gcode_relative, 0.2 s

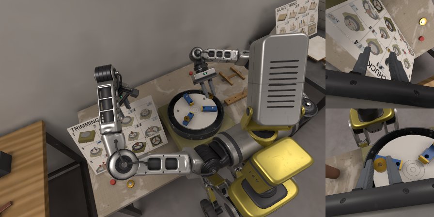R 326 7 229, -76 5 -65, 6 100 0, 25. L 371 418 323, 0 0 -100, -60 80 0, 37. Base. Camera -108 385 895, 57 -16 -80, -42 -90 -12

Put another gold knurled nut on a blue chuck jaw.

T1 G91 G1 X-0.5 Y0.4 Z0.8 A0.0 B0.0 C0.0 S0.3
